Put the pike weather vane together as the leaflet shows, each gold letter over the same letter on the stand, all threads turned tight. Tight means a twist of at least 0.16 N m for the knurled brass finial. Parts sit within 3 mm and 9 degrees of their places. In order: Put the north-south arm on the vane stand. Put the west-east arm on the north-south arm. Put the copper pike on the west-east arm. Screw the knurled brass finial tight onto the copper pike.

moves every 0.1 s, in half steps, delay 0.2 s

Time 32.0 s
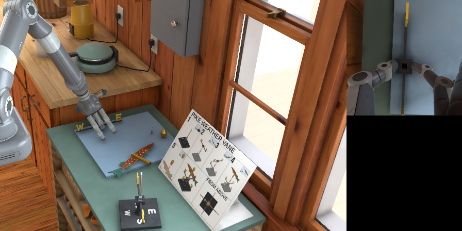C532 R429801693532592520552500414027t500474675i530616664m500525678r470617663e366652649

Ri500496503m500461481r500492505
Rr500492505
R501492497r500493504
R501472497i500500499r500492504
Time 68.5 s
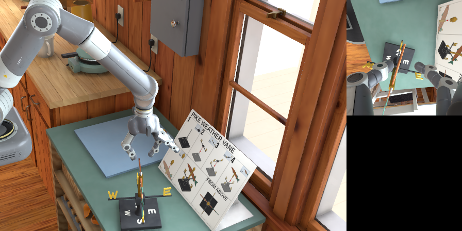C532 R486754582500600500590500543044t500465675i530624657m500533678r470624657e411622567

R494514591500464500500
R498516591500464500500
R502516591500462500500
R510516592503462501500
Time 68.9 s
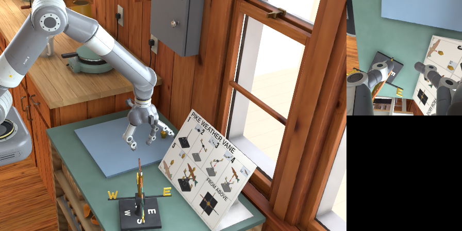C532 R485757602500600499574500567044t500465675i530624657m500533678r470624657e414625574

R515516590502462499500
R521516589500462500500
R525514588500464500500e539540528
R529516586502464499500i500501499
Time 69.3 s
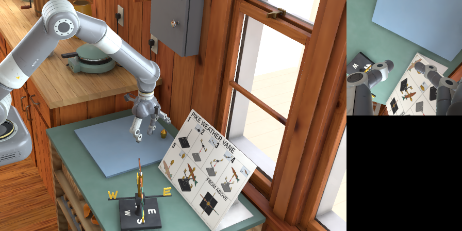C532 R488761622500600499552501586044t500465675i530624657m500533678r470624657e422632581

R532516584502462499500
R533516586502462499500
R533518586502464499500
R534520583499464498500
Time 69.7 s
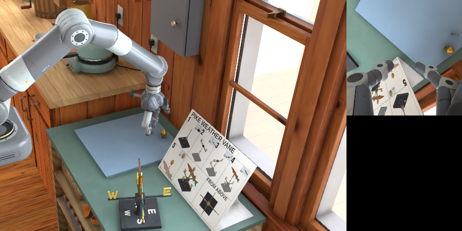C532 R494764642499600500525501597044t500465675i530625657m500533678r470624657e430642589

R534522583501462497500
R530526585502462499500
R529530581502464499500
R527540582501466497500
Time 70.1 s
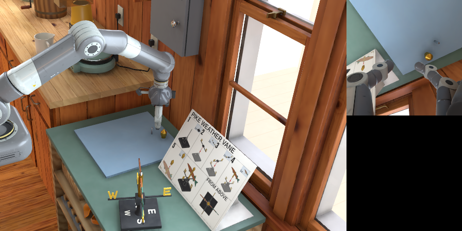C532 R501769658499600499500501600044t500465675i530625656m500533678r470624657e435653597

R525552579501470497500
R517562560501480497500
R511562539501490497500
R505550520502496499500
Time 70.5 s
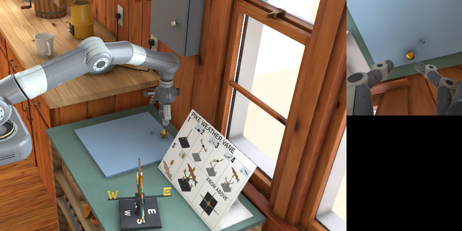C532 R506780677499600499474501597044t500465675i530625656m500533678r470624657e440677613

R503536507
R503518501
R500504500
hold
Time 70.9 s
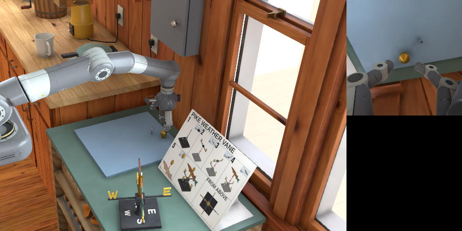C532 R507789680499600499472500596044t500465675i530625656m500533678r470624657e440685616

hold
R500518500
R498534501
R498538501
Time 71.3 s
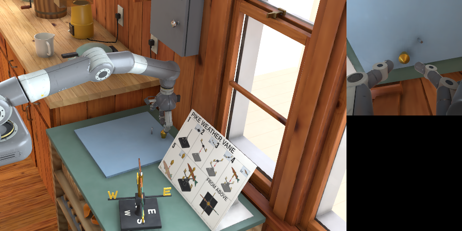C532 R507790680500600500472500596044t500465675i530625656m500533678r470624657e441686616

R500532500
R499528498
R500520500
R500510500
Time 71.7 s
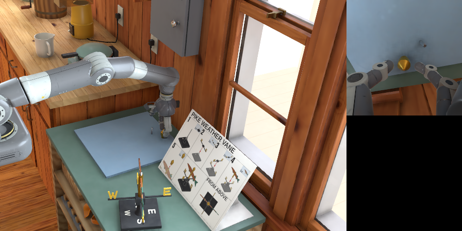C532 R507798680500600500472500596044t500465675i530625656m500533678r470624657e441691617

hold
hold
Rt500508500m500492500
Rt500511500m500489500
R500500500t500511500m500489500
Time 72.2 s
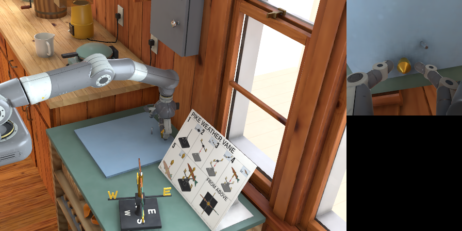C532 R507799680500600500472500596041t500467675i530625656m500531678r470624657e441692617

Rt500502500i500499501m500496499r500499501
Rt500507498i500494505m500488496r500495504
Rt500514495i500493506m500477491r500493506
Rt500518493i500492506m500473488r500492506
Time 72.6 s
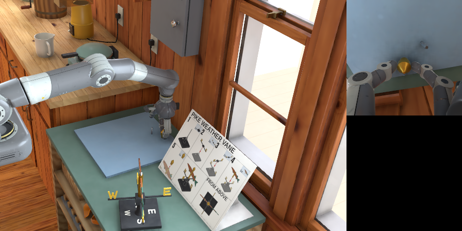C532 R507799680500600500472500596027t500473676i530625657m500524678r470624658e441692617

Ri500492506m500474489r500492506
Rt500519493i500492506m500473489r500492506
Ri500492505r500492505
Ri500492505r500492505
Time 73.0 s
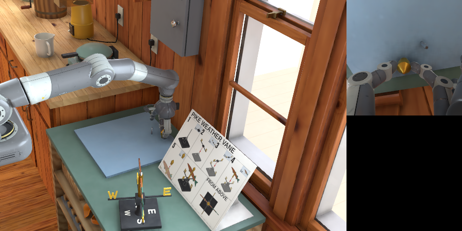C532 R507799680500600500472500596024t500475675i530613666m500522677r470613666e441692617

Ri500492505r500492505
Ri500492505r500492505
R500488500i500492505m500472488r500492504
R499468498i500493504r500493503
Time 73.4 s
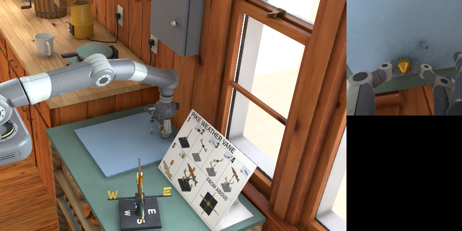C532 R507799680500600500472500596023t500475675i530603672m500522677r470603672e441692617

R498440492r500494503
R497416484
R496406471
R492406455500498500500
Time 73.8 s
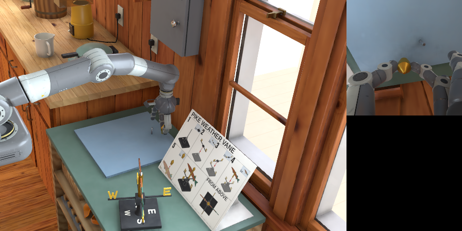C532 R507787678500600500472500596023t500475675i530597676m500522677r470595676e440681614

R491412442e492412444
R488420431
R486432418
R486442412
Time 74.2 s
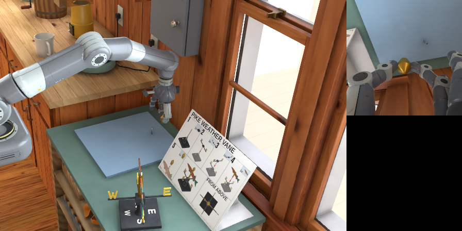C532 R505768666501600501472500596023t500475675i530597676m500522677r470595677e438661602

R485450406
R484458404498498501500
R483464400
R482470398
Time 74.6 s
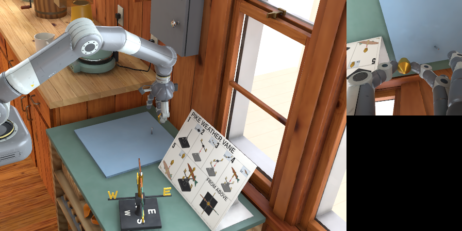C532 R502757646501600500471500596023t500475675i530597676m500522677r470595677e433645588

R484474397
R484476397499500503500
R484478397
R484478397
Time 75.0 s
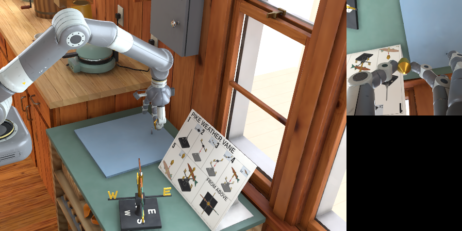C532 R498751623501600500470500595023t500475675i530597676m500522677r470595677e426634575

R484478397
R484478397498498501500
R484478397
R484478397
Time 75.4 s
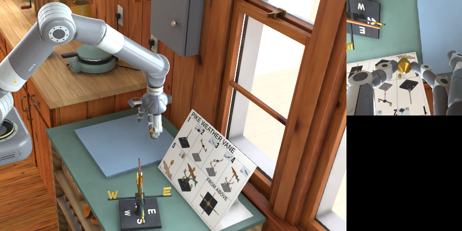C532 R494746601501600500470500595023t500475675i530597676m500522677r470595677e417627564

R482480398
R482484398
R484486399e471488461
R484490399e473492462
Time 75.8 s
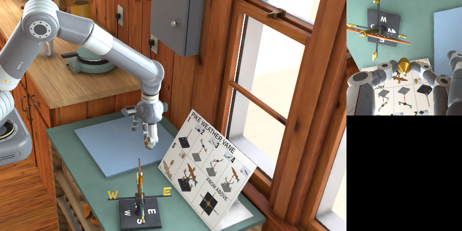C532 R491742578501600500469500595023t500475675i530597676m500522677r470595677e409622556

R485500406501498502500e481494469
R486510423
R491520447
R496526471
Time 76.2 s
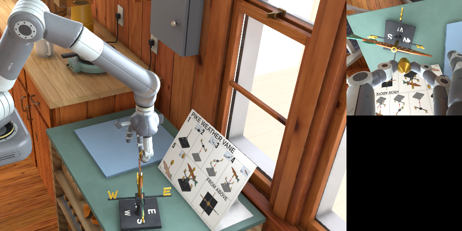C532 R488742559500600501468500595023t500475675i530597676m500522677r470595677e405620550

R499520487
hold
R498500501
hold
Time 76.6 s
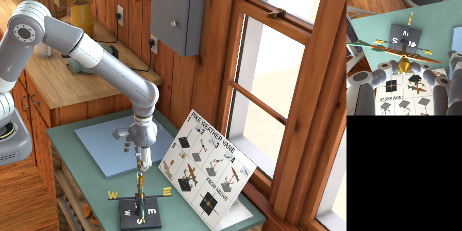C532 R487747553500600500468500595023t500475675i530597676m500522677r470595677e406622547

hold
R502506499
R503512501
R503514501
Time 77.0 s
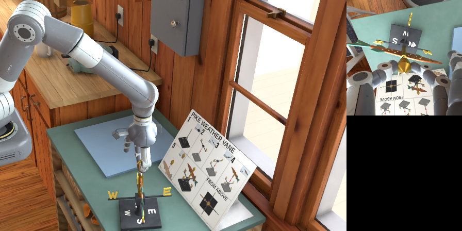C532 R487747554500600500468500595023t500475675i530597676m500522677r470595677e406622547

R500512500
R497510499
R497514499
hold
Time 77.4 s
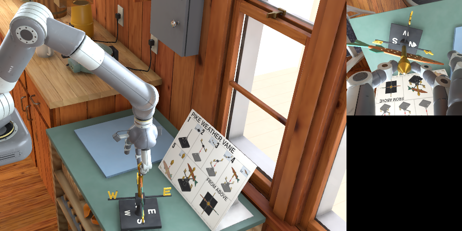C532 R487749554500600500468500595023t500476675i530597676m500522677r470595677e407623546

R497514499498500501500
hold
hold
R499506498
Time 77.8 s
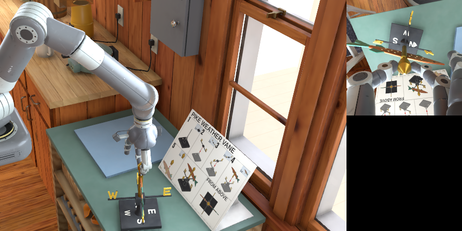C532 R488749554501600499468501595023t500476675i530597676m500522677r470595677e407622547

R497500499
R498496501
R498488501
hold
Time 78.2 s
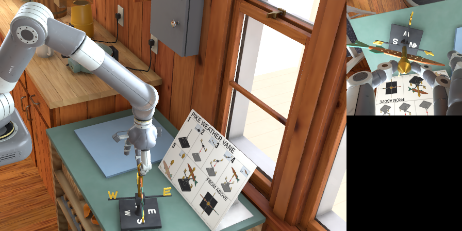C532 R487749554500600499468501595023t500476675i530597676m500522677r470595677e407622547

hold
R500498500
hold
hold
hold
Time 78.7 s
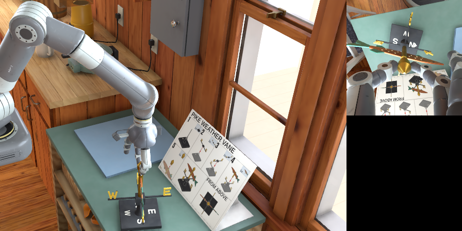C532 R487748554500600499468501595023t500476675i530597676m500522677r470595677e407622547

R500502500
R499504498
R499506498
R500506500
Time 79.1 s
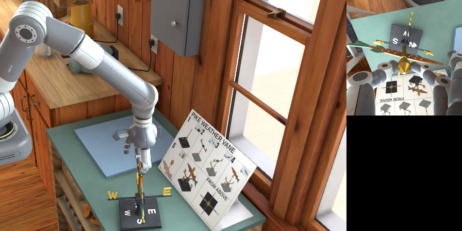C532 R487749554500600499468501595023t500476675i530597676m500522677r470595677e407622547

R498508501
R498508501
R500504500
hold
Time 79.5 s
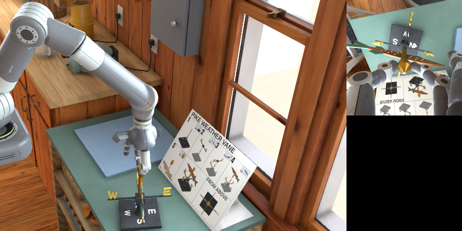C532 R487750553500600499468501595023t500475675i530597676m500522677r470595677e408623547

hold
R498500501500528500500
R498500501500558500500
R498500501500580500500
